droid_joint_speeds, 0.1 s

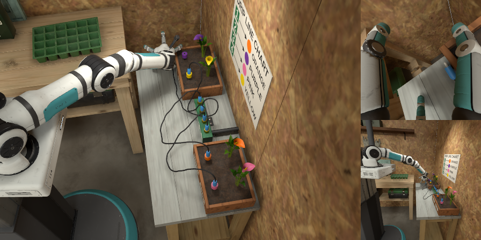R joints -51 94 35 77 36 78, 469 729 73, -11 78 -62, 0 -62 -78, 158, tips 0 -90 147, 86 -28 147, 51 70 147, -53 73 147, -86 -28 147. Torso joints 872. Base. Camera 573 -483 1342, -1 54 -84, 100 0 -2

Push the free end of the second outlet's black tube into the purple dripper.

[-0.01, -0.18, 0.45, 0.52, 0.02, -0.57, 0.00, 0.000, 0.028, -0.001, -0.021, 0.008, 0.007, -0.009, -0.015, 0.001, 0.013, -0.027, 0.007, 0.029, 0.015, -0.001, -0.002, 0.000, 0.000, 0.00]
